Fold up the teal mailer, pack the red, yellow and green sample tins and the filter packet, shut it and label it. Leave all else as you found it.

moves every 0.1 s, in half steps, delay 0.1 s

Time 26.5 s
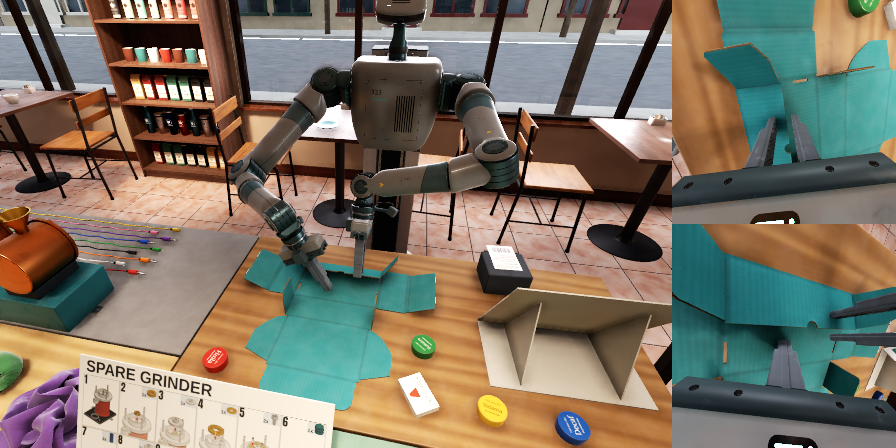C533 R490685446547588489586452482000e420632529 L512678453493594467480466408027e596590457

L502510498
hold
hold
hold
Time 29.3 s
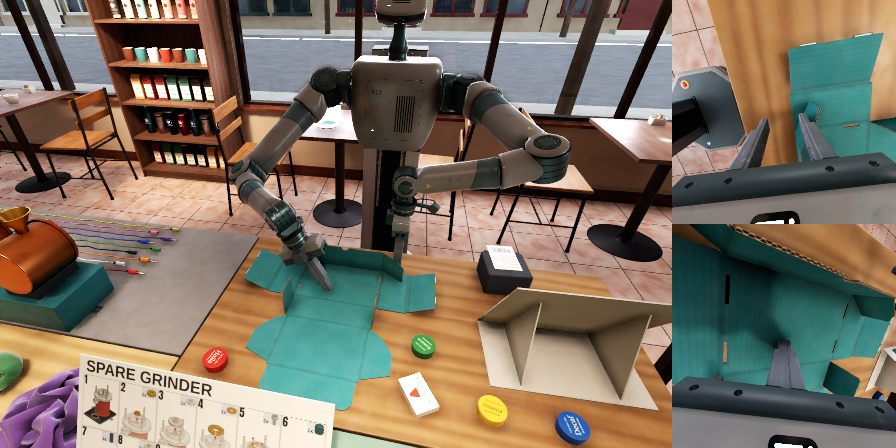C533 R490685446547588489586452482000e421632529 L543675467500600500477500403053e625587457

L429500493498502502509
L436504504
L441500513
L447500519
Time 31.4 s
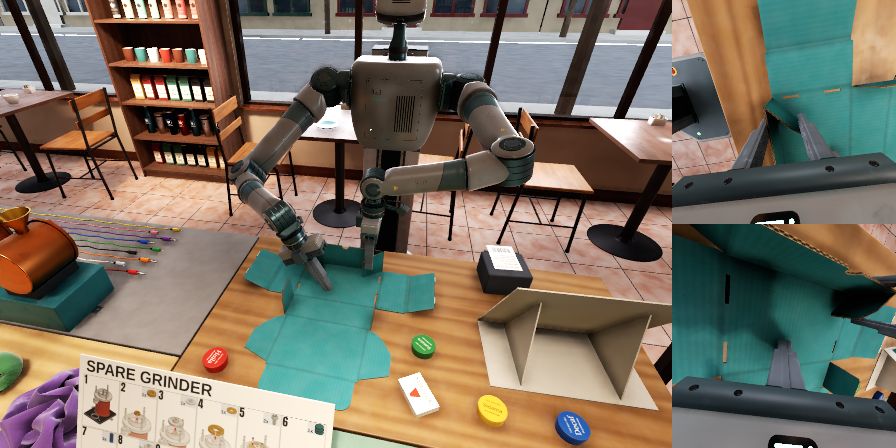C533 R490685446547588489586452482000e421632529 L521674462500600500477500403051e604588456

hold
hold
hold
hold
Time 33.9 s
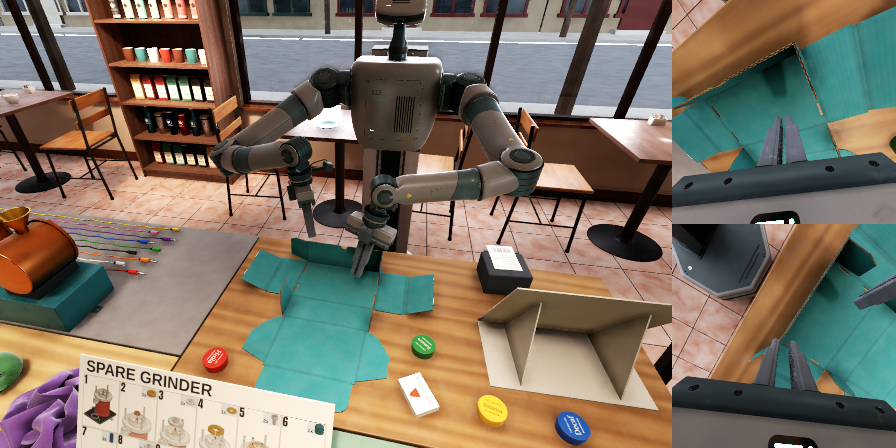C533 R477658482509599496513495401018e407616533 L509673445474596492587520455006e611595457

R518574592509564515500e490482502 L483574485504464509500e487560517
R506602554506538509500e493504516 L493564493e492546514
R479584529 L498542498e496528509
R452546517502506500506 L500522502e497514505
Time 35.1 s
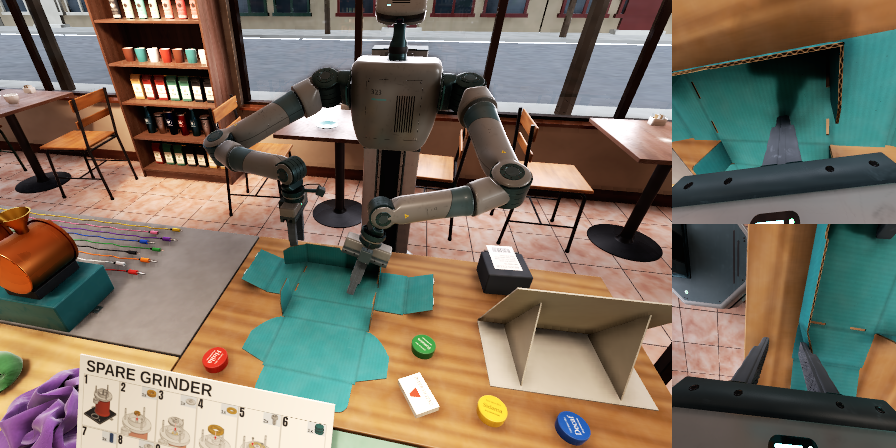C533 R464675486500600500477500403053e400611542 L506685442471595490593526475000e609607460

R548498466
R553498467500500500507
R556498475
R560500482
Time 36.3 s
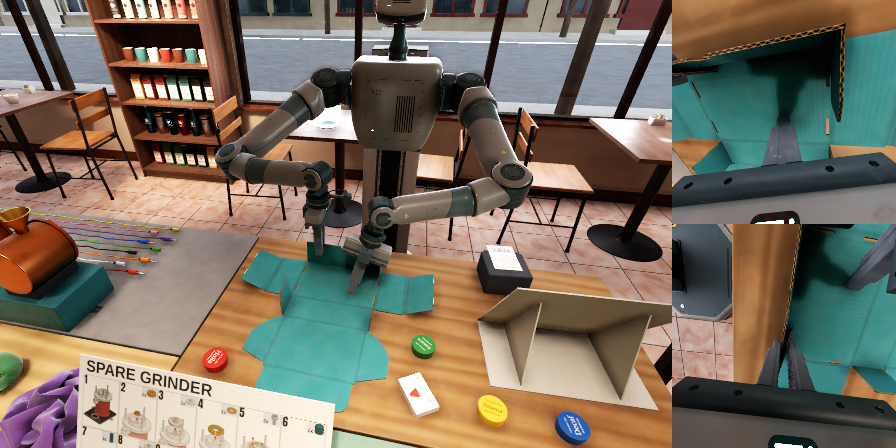C533 R483675476499600499476499403011e413616524 L506685442471595490593526475000e608607460

hold
hold
hold
R501500506
R499500494
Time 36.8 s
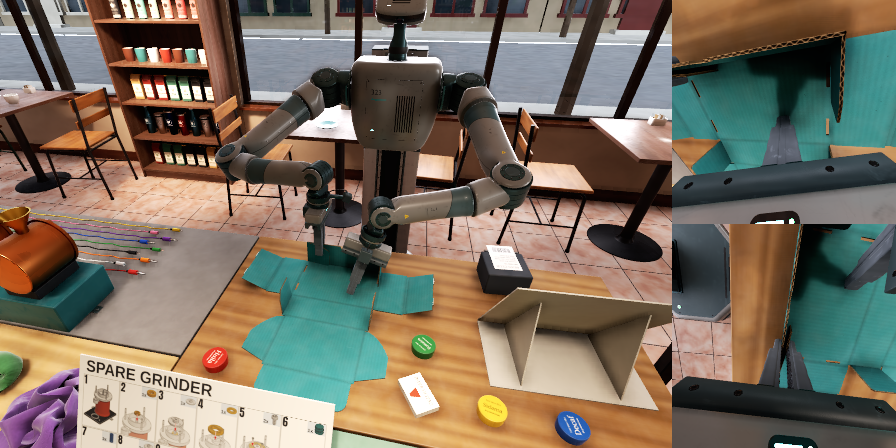C533 R483675476499600498476498403010e413616524 L506685442471595490593526475000e609607460

R496500480504498499540
R491494465504498497540
R489488455500498498540
R492488467500498500530
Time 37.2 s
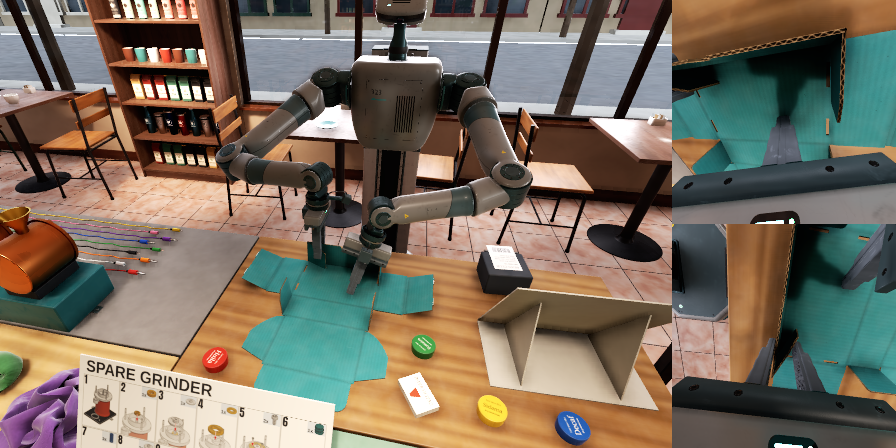C533 R482674473499600500476499403046e414616523 L506685442471595490593526475000e608607460

R497492482500498500500
hold
hold
hold
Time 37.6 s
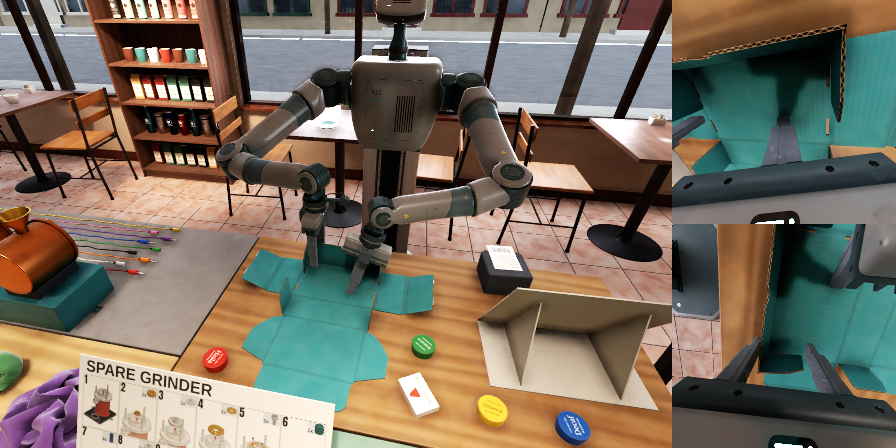C533 R481673469500600500477500403076e415614521 L506685442471595490593526475000e608607460

hold
hold
hold
hold
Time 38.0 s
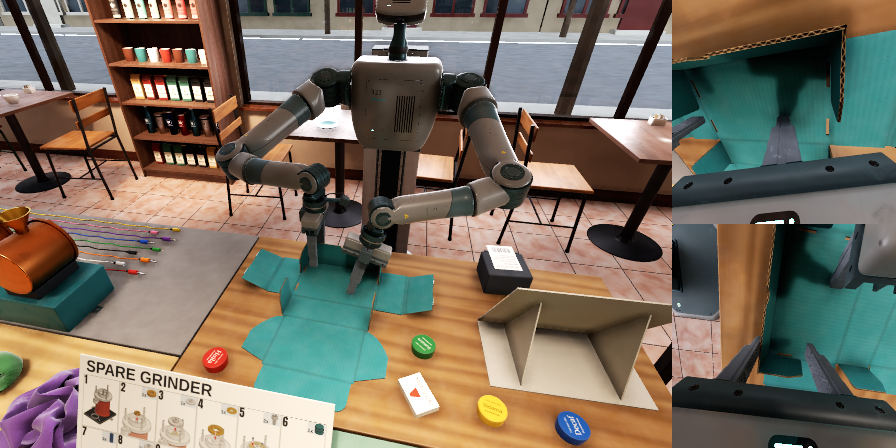C533 R481673469500600500477500403076e415614521 L506685442471595490593526475000e608607460

R498500498
R498502498
hold
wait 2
R500472500
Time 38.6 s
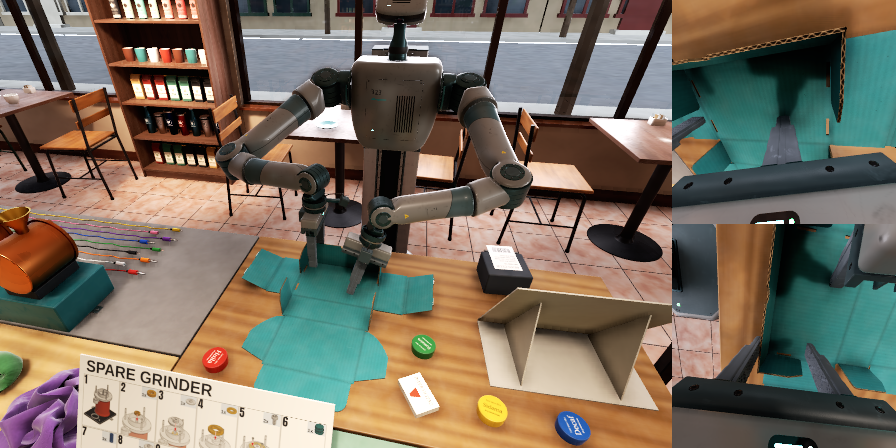C533 R481673469500600500477500403076e415614521 L506685442471595490593526475000e608607460

R499444496498496500500
R489422484496470499500
R478420472492442500496
R468438461488418500500
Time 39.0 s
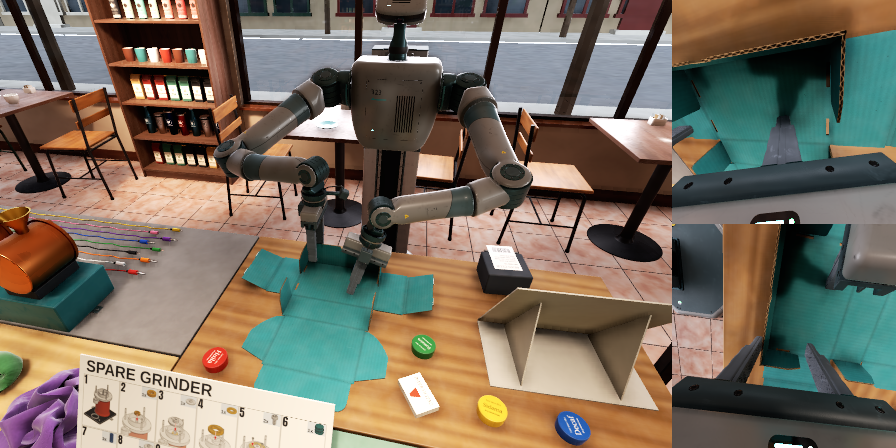C533 R480666468500600499482499402076e414611520 L506685442471595490593526475000e608607460

R465458456486408503493
R462476452485404505500
R461486446485402507493
R461492434486402511500
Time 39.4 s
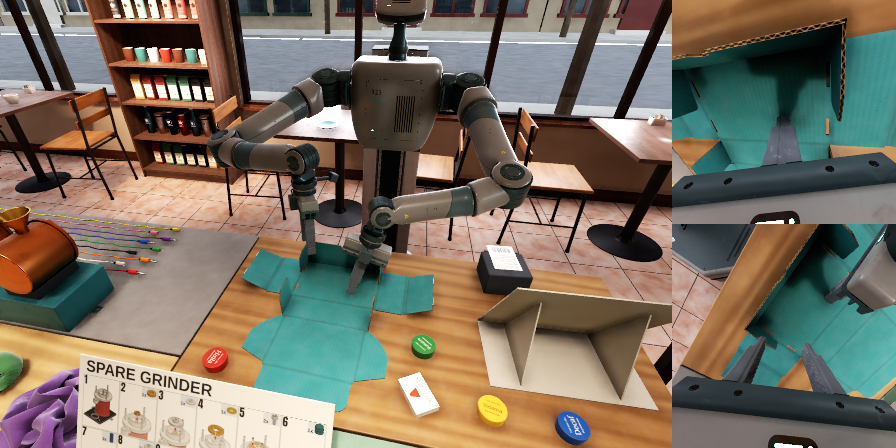C533 R475657461502600491533491406065e410603521 L506685442471595490593526475000e608607460

R460500418489402514494
R457508396491406518500
R457518382494412522492
R462520387496426521500
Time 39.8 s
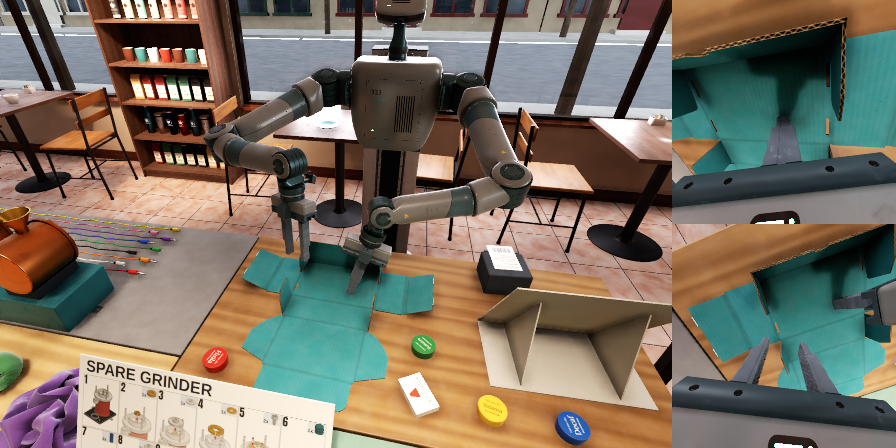C533 R467657447501599485580490441052e410598520 L506685442471595490593526475000e608607460

R468518406498442519500
R480510441496464513500
hold
hold
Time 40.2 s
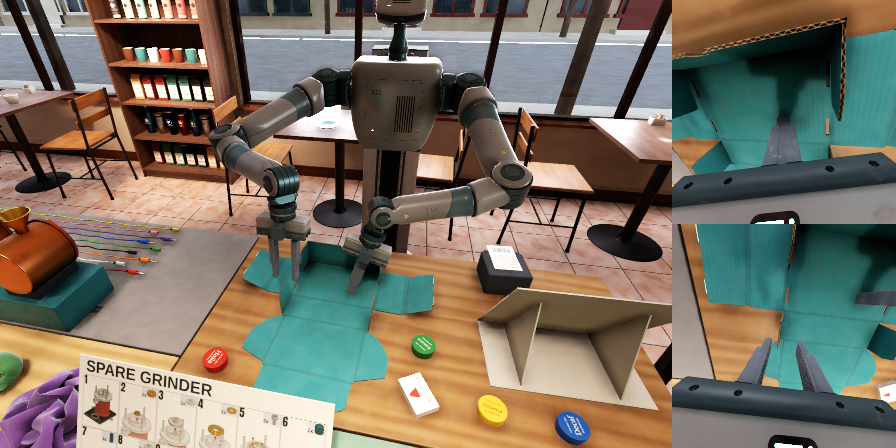C533 R461660430497599484597499475044e416596512 L506685442471595490593526475000e608607460

hold
R500500500
R498506498
R491532494500502500500
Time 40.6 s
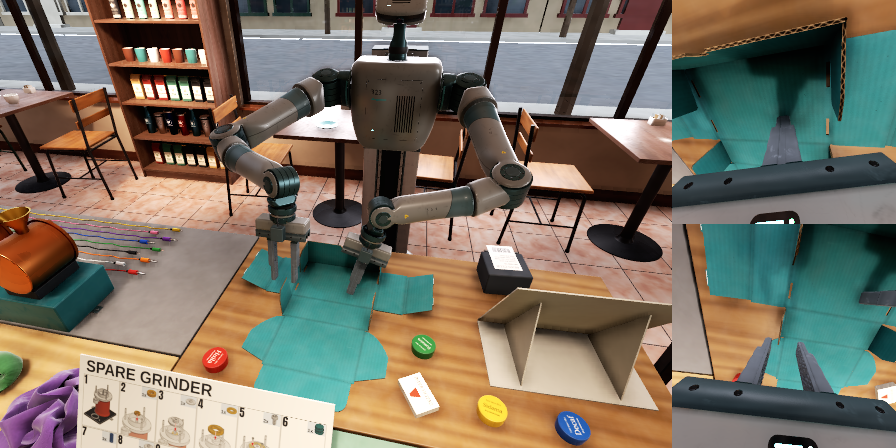C533 R461660430496598483597500477044e416596512 L506685442471595490593526475000e608607460

R484560489500504500500
R486576489
R491576487500502500494 L502522502
R498556490 L502528502
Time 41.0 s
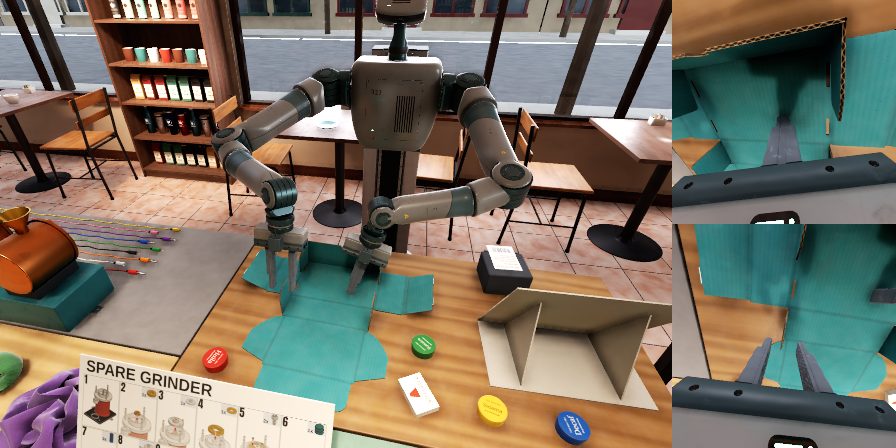C533 R459668428496598483597500476044e417600512 L506685442471595490593526475000e609607460

R503538493 L502534502
R505516495
hold
hold
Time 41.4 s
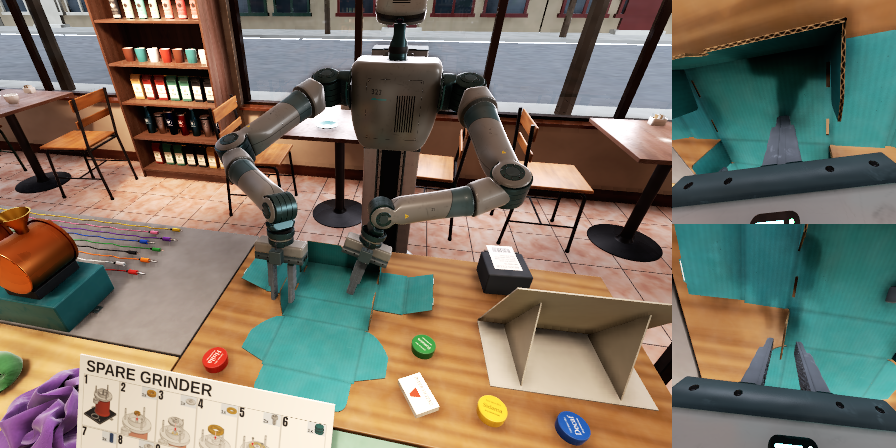C533 R459676427496598483597500475038e419603511 L506685442470595490593527475000e609607460

R500502500500500500494
hold
R500502500500500500494
hold
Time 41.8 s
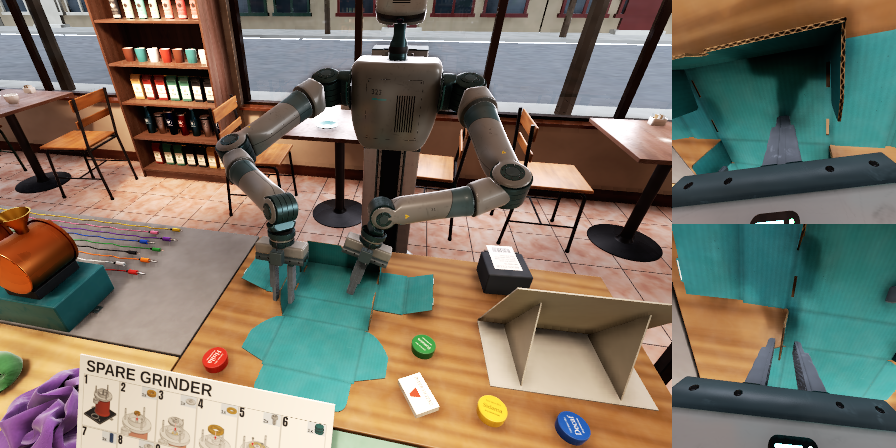C533 R459676427496598483597500475032e420603511 L506685442470595490593527475000e609607460

R500500500500500500494
hold
R500500500500500500494
R500500498
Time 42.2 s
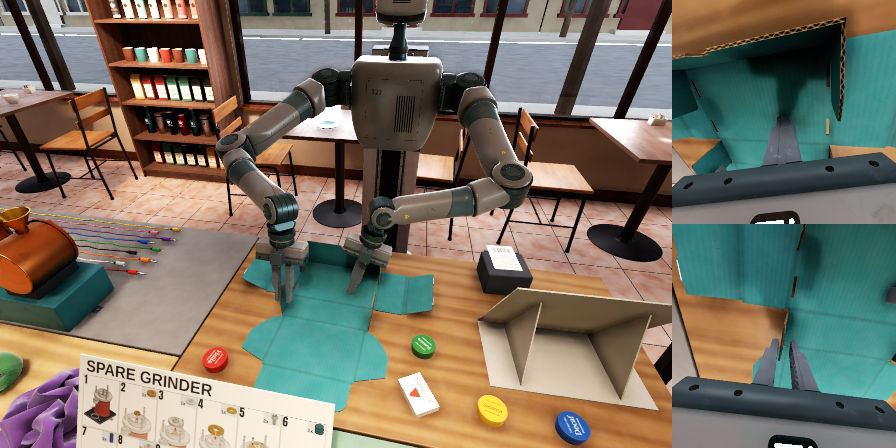C533 R459676427496598483597500475020e419604511 L506685442470595490593527475000e609607460

R500500498500500500495
hold
R500500500500500500497
hold
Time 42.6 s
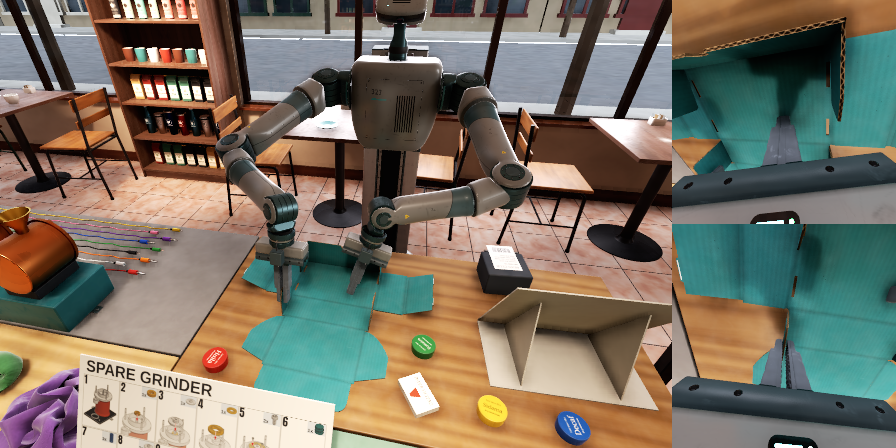C533 R459676426496598483597500475007e420604511 L506685442470595490593527475000e609607460

hold
R501494506
R502488512502500500497
R506480521
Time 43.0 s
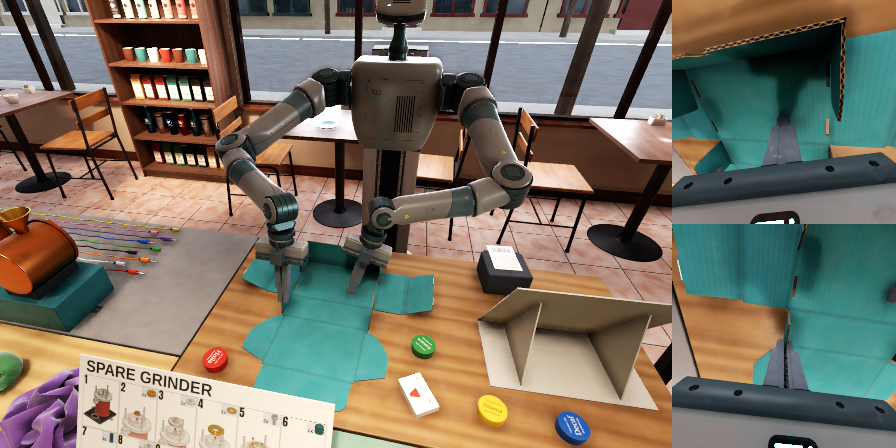C533 R459676427496598482597500475002e419603511 L506685442470595490593527475000e609607460

R510474533
R513468544502500500504
R517468554
R518474560
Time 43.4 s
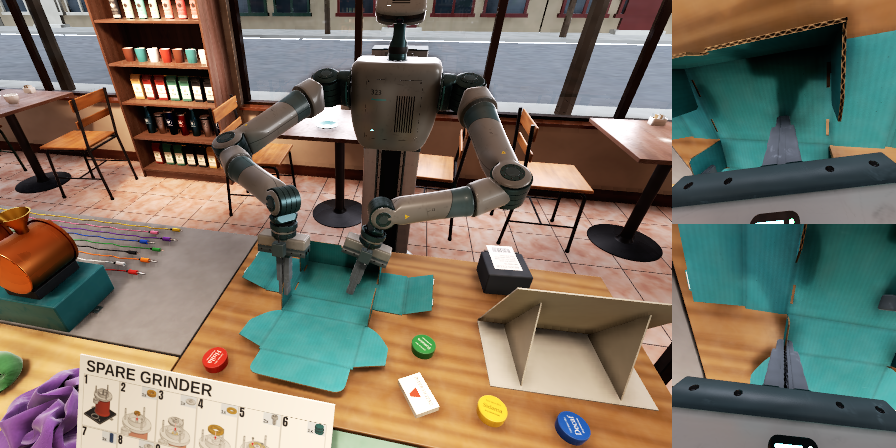C533 R460673432495598481597501475002e416602514 L505685442470595490593527475000e609607460

R521482567
R524492571
R524504571
R524518569
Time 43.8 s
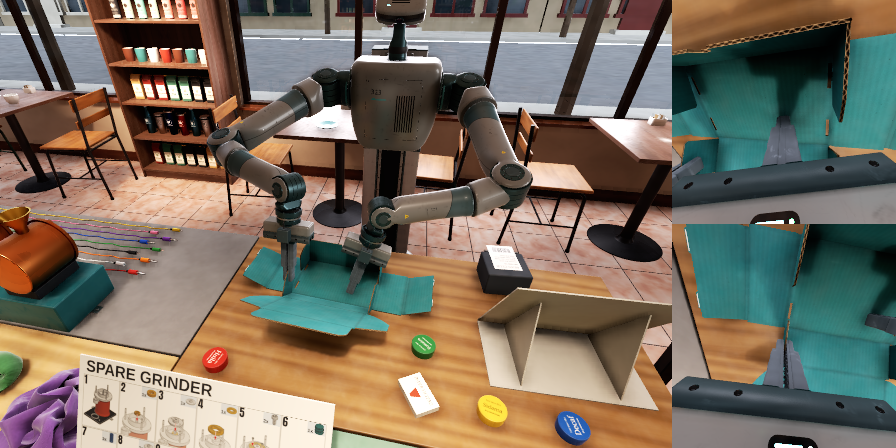C533 R462670442494598480596500474003e411602519 L505685443470595491593527475000e609607460

R523528565507496497500
R519536557507496497504
R518542550504496499500
R514542538492496502500
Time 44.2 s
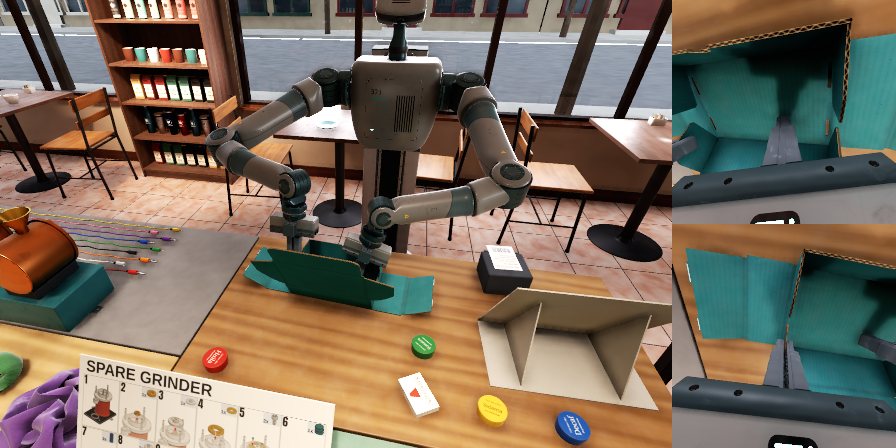C533 R465673452495598480597500474003e408604523 L505685443470595490593527475000e609607460

R511538526479498506500
R508534519473498507500
R506528511473498507500
R505520507
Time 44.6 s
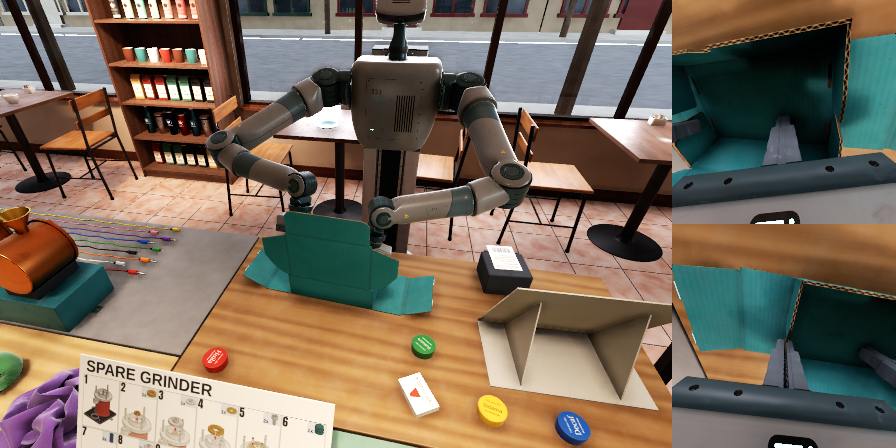C533 R466678456491594467597500474003e406608529 L505685443470595490593527475000e609607460

R505514503494498501500
R504510501502498498504
hold
hold
hold
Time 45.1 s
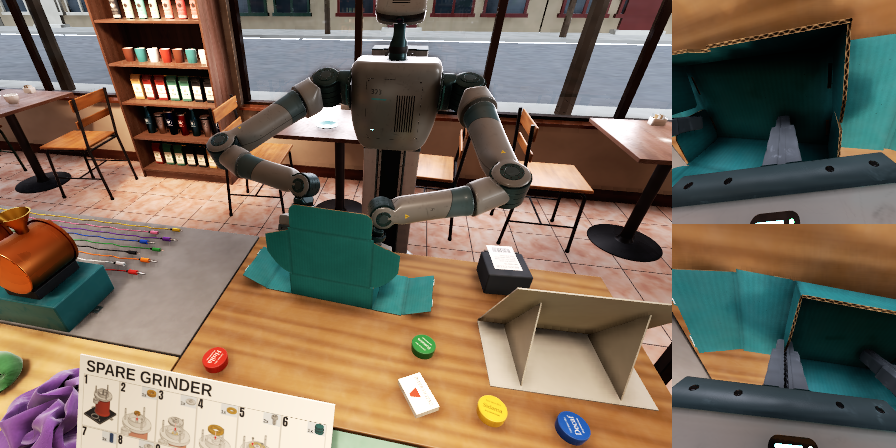C533 R466679456490591461597500474002e405610532 L505685443470595490593527475000e609607460

hold
R504508499504498499490
L504530497
L504504501
L509470506495500497500
L526422517486498492500
R502508502 L547380532475498489510e522418479
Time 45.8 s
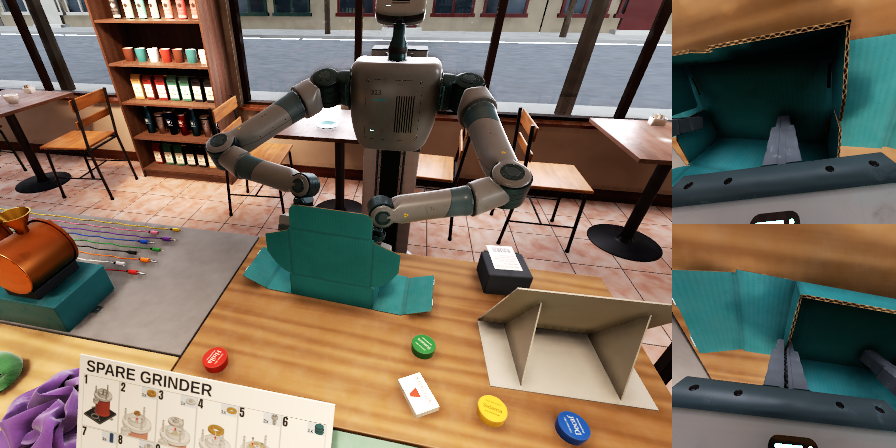C533 R466679456490592461597500475002e405610532 L506683443471595489594525475000e609607460

L576370544460496483509e529410480
L597390548447494480536e524422485
L604434543443492480500e517456493
L594472533446492486500e510486498
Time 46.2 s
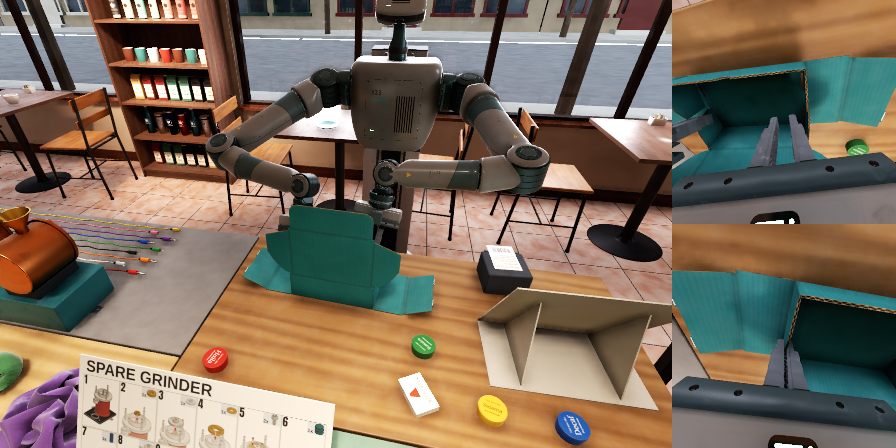C533 R466679456490591461597500475002e405610532 L519663450481592465596510474035e614593457

L565496518464494491500e504504501
hold
hold
L505500503
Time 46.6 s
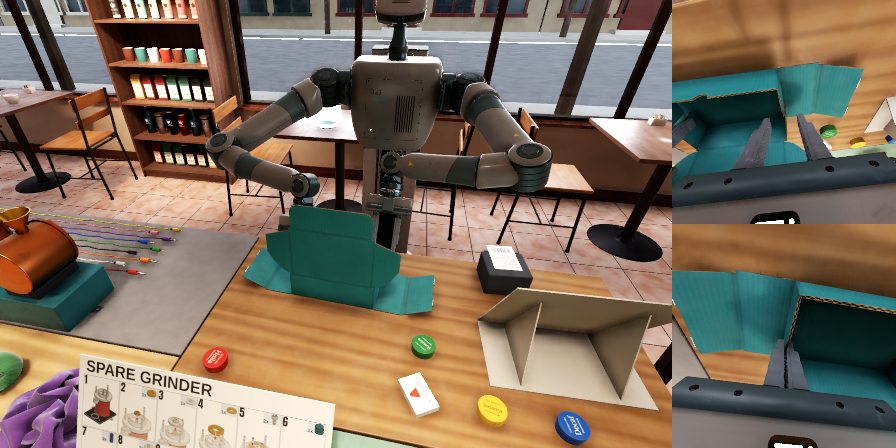C533 R466679456490591461597500475002e405610532 L529661453486584447597501476046e616592457

hold
hold
hold
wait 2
R503508506504500499506 L497530482500504500500
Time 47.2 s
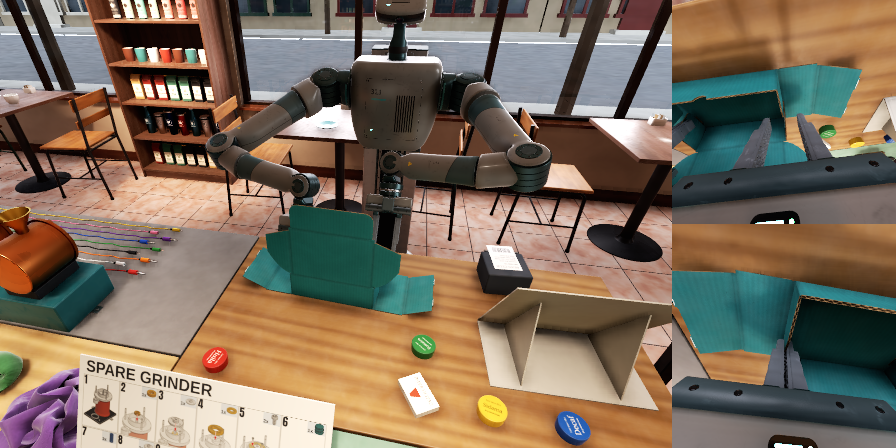C533 R466679456490591461597500475002e405610532 L529661453487584447597500476046e615592457

L491560465
L489578455500504500500
L490574457500502500497e502538508
L490554467500502500497e495524505
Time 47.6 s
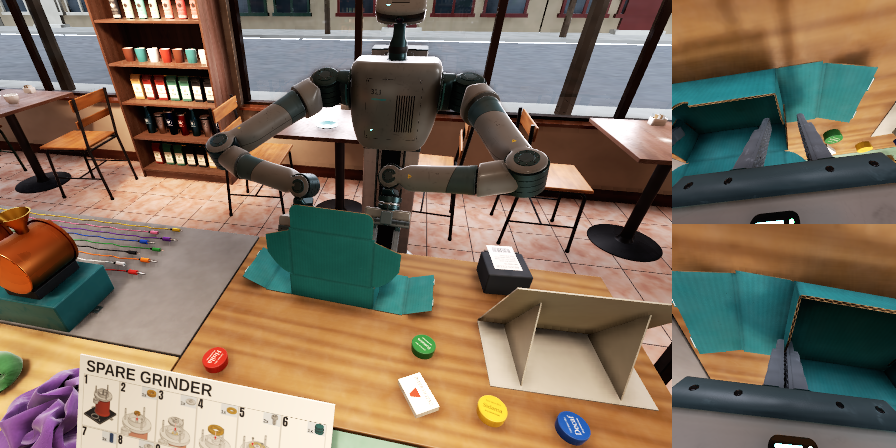C533 R466679456490592461597500475002e405610532 L527671447486584447597500474046e616596458

L490536482500502500497
L492516491500502500497
L498506498500500502497
L500500500500500502497
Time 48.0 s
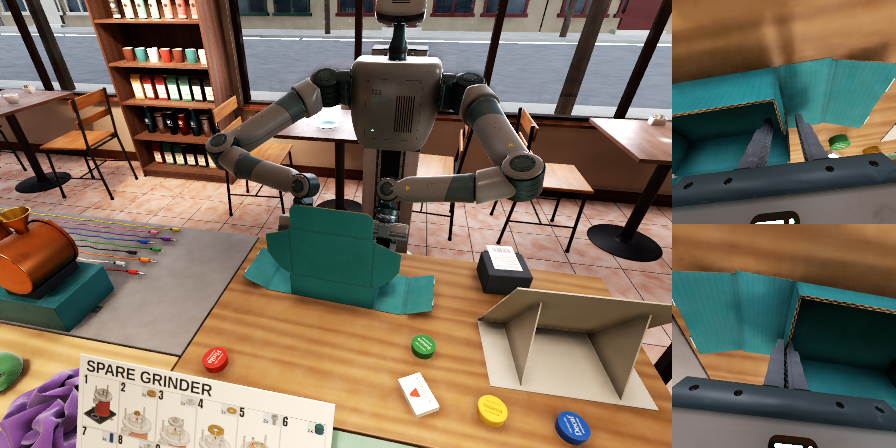C533 R466679456490592461597500475002e405610532 L526677444486584448596499473039e615600458

L500500502500500500497
L500500502500500500497
L500500502500500500497
L502498502500500500497
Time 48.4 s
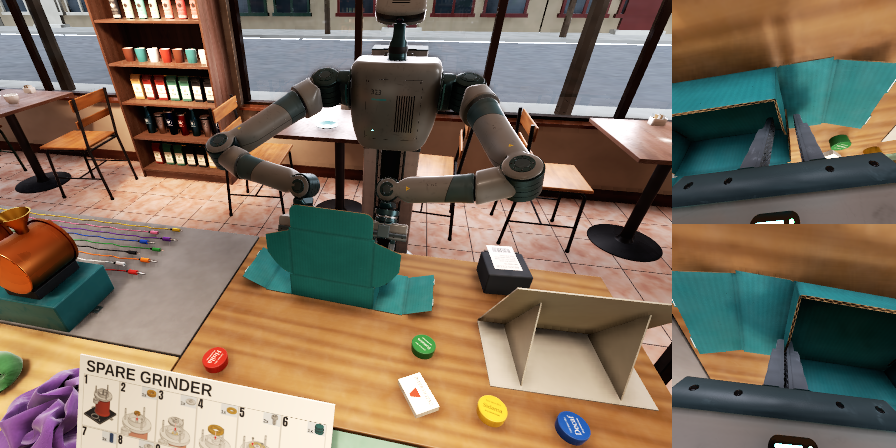C533 R466679456490592461597500475002e405610532 L525677444486584448596500473033e615600458

L502498502500500500497
L502498502498500500497
L500500502498500500497
L500500502500500500497
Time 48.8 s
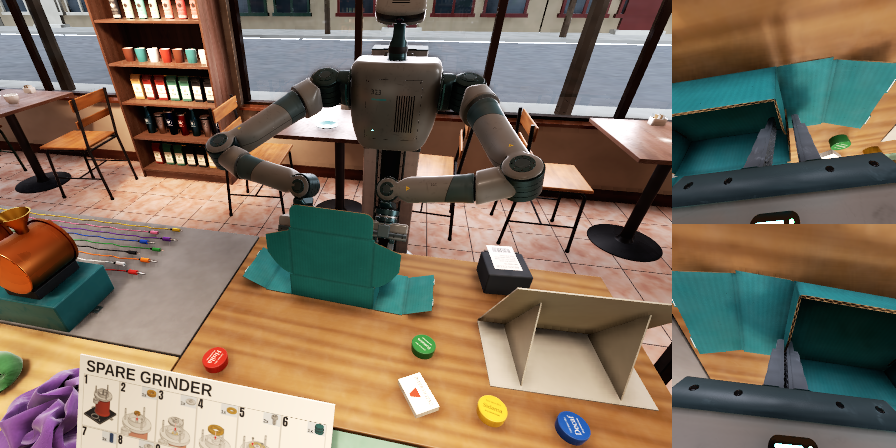C533 R466679456490592461597500475002e405610532 L526677444486584447596500473027e615600458

L500500502500500500497
L502498500500500500497
L502498500500500500497
L502498502500500500497
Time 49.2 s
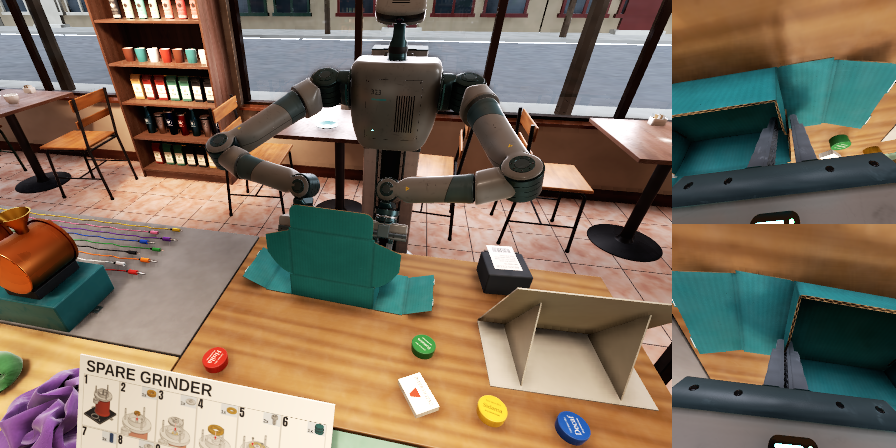C533 R466679456490592461597500475002e405610532 L525677444486584447596500473021e615600458

L502498502500500500497
L500498502500500500497
L500500500500500500497
L500500500500500500497
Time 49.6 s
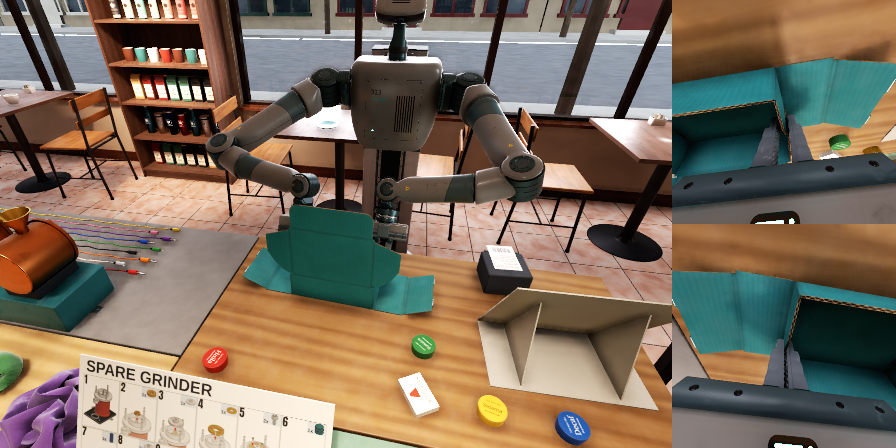C533 R466679456490592461597500475002e405610532 L525677444486584448596500473015e615600458

L502500502500500500497
L502498502500500502497
L500498502500500502497
hold
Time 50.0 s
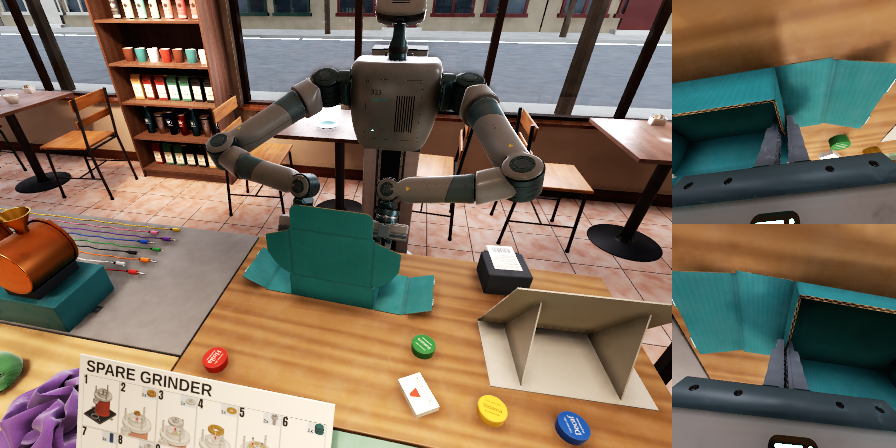C533 R467679456490592461597500475002e405610532 L526677444486584448596500473008e615600458

L500498502500500500497
hold
R501506504502498500538
hold
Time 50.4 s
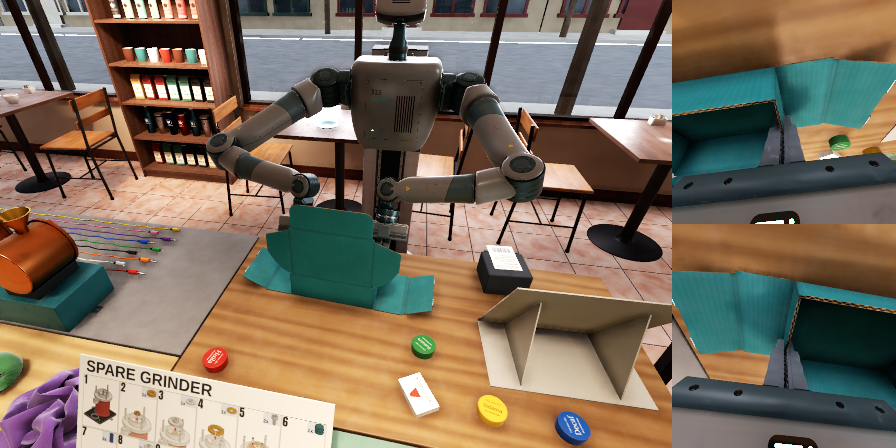C533 R467679456490592462597500475005e405610531 L526677444486584448596500474003e615601459

L500498502500500500497
R502498502
R502494502 L502500502
R503472504506502497500 L502502500500500500506
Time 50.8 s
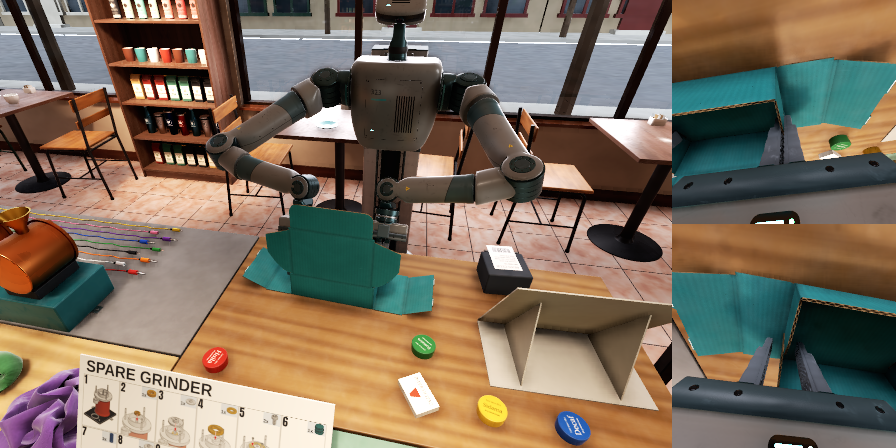C533 R467680456490592462597500476040e405610532 L525677444486584448596500474002e615600459

R502442508511502496500 L502506498
R502402510519502494500 L501510496
R499380515527502493500 L501512496
R478378523533502492500 L501516494
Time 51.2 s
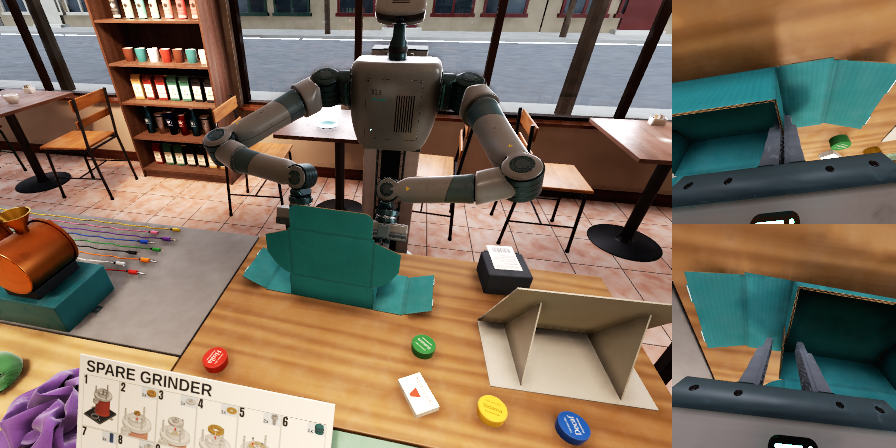C533 R467669457492595469597499474040e404605530 L525677444486584448596500473003e615601459

R451396530537502491505 L500520492
R414440539537500491500 L500520492
R388486544533500492513 L501520494
R380532544525500493500 L501520494500500500506
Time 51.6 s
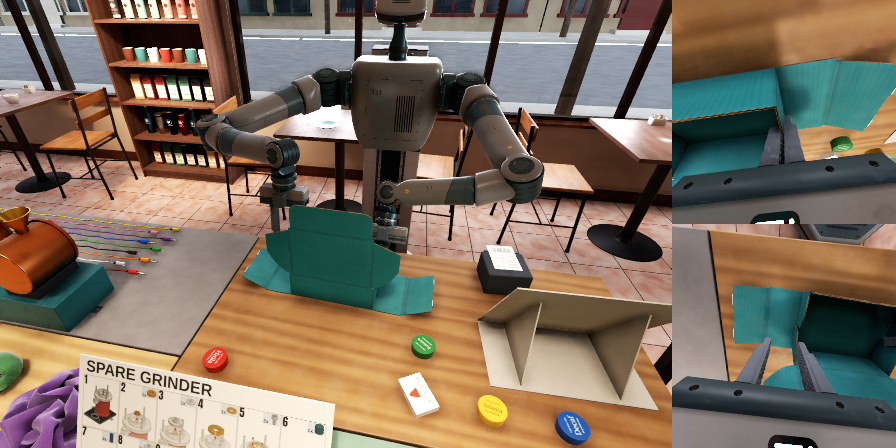C533 R457654463497599489596500474058e401593530 L525679442486584448596500473003e615602459

R387562538518500497513 L500520492
R412572529510500498500 L501516494e496504501
R437566520 L501510496498500500500
R465542511
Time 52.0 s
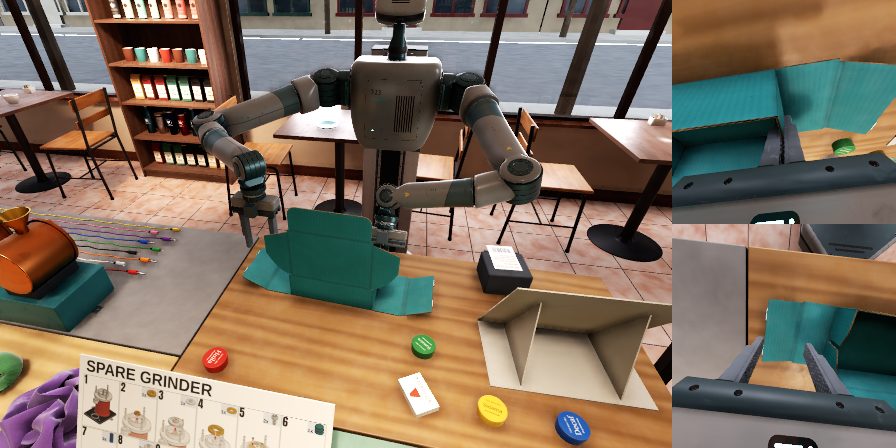C533 R438664469501600500597499474072e395594541 L525681441486584448596500473003e615603459

R485520505
R496504503500500502500
hold
hold
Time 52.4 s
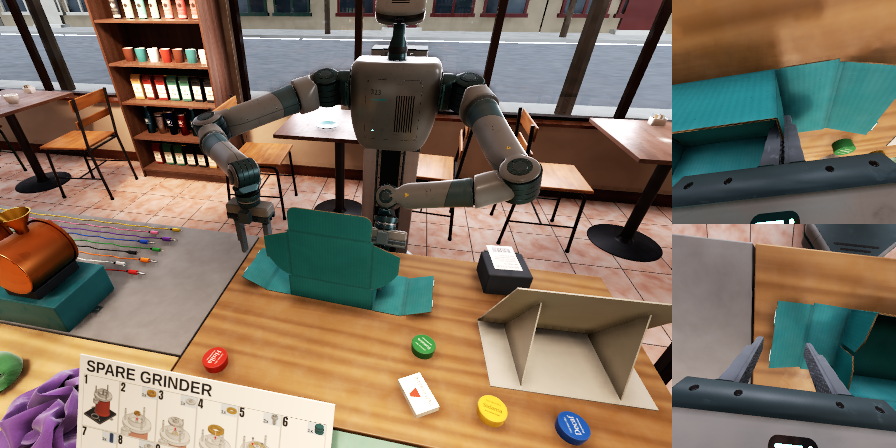C533 R435669470500600500597500474072e394596544 L525682441486584448596500473003e614602459

hold
hold
R504496501
hold
R504496501
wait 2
R502526502500502500500 L502506500498500500490
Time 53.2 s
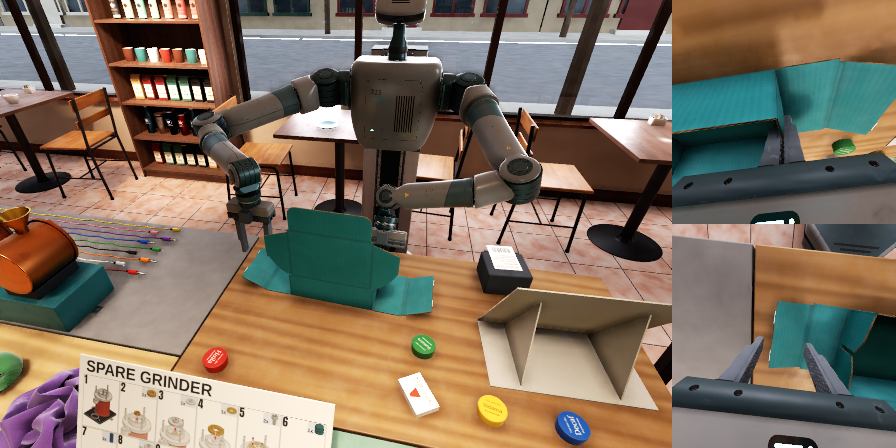C533 R435668470500600500596500474072e394596544 L525682441486584448596500473003e614602459

R502554502 L502510500
R502574502
R504572499
R514550497
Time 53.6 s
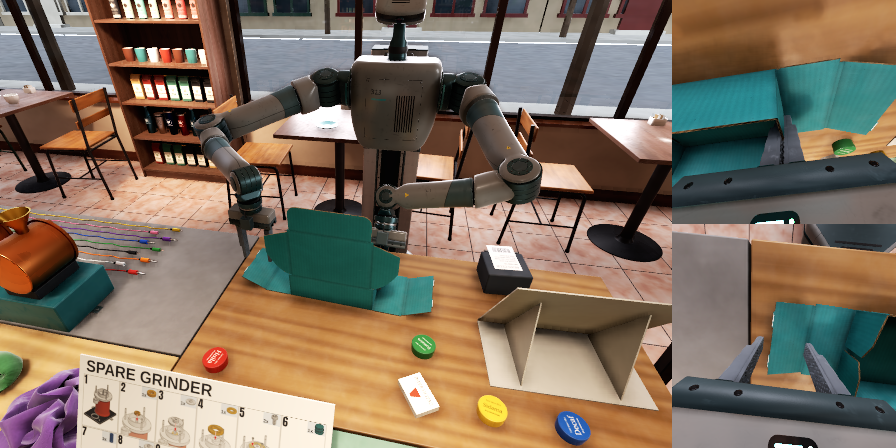C533 R435676470500600500596500473072e395599544 L525682441486584448596500473002e614602459

R521520494
R527488493
R529466492
R531456492
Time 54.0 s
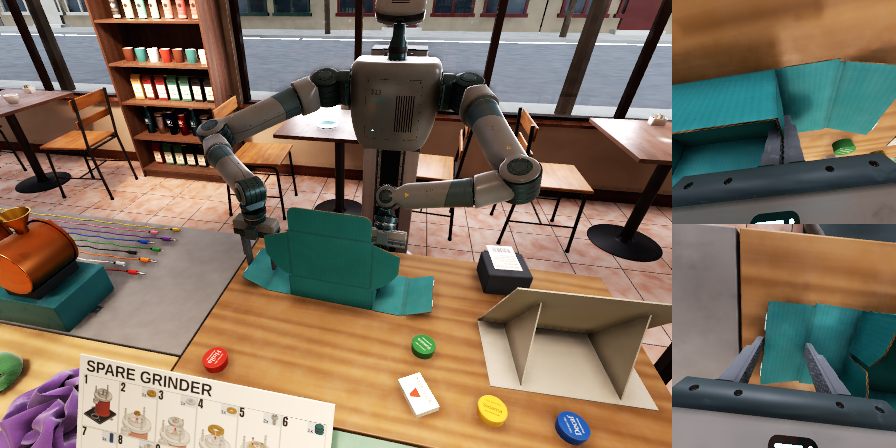C533 R438681469500600500596500473072e396602542 L525682441485584448596500473002e614602459

R537456491
R543462490
R545472489
R533486492
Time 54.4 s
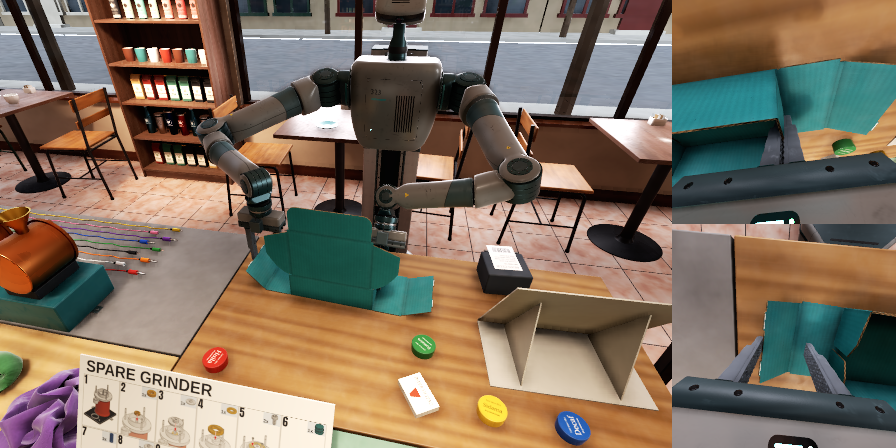C533 R443674468499600500596501473072e397600538 L524682441485584448596500473002e614602459

R520498496500500498477
R506506499
R502512502
R500510502500500500460
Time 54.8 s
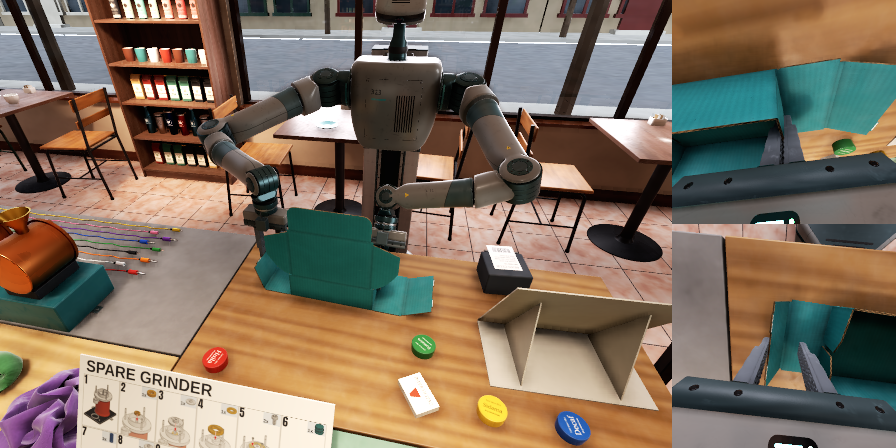C533 R447673466500600500596500473050e399600536 L525682441485584448596500473002e614602459

R502504502500500500460
R502502500500500500480
hold
hold
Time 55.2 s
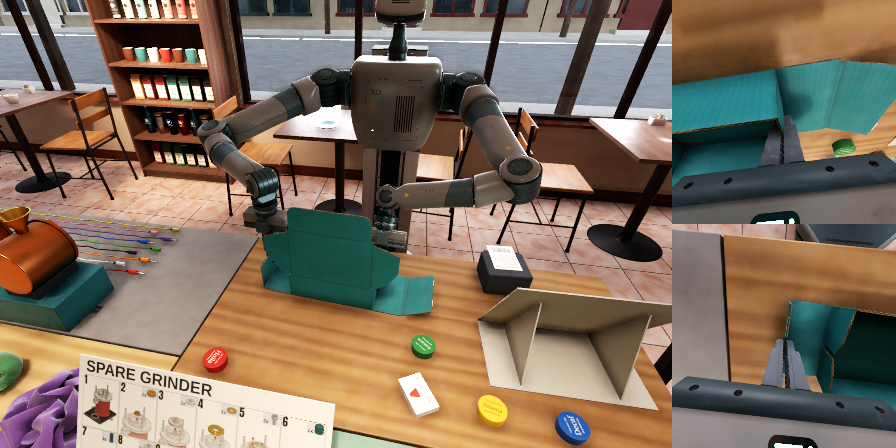C533 R447674467500600500596500473002e399601536 L525682441486584448596500473002e614602459

R502498500
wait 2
R504486499
R504474499
R508460498
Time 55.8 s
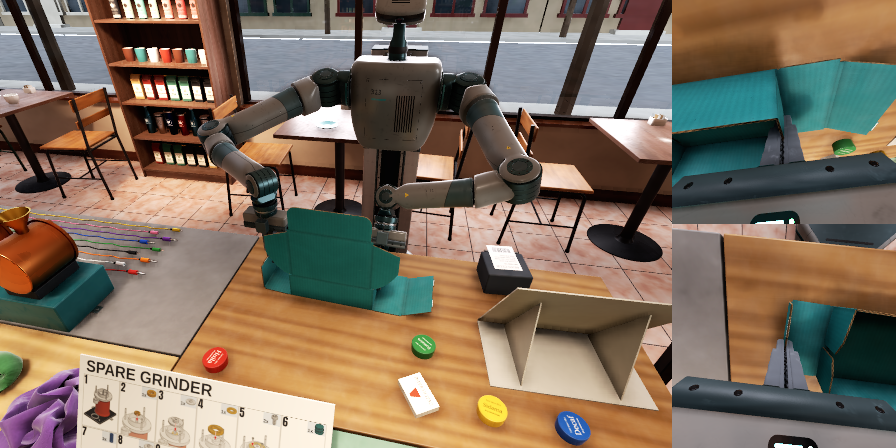C533 R447674466500600500596500473002e399600536 L525682441486584448596500473002e614602459

R514450497
R522442496
R531438492
R541440490
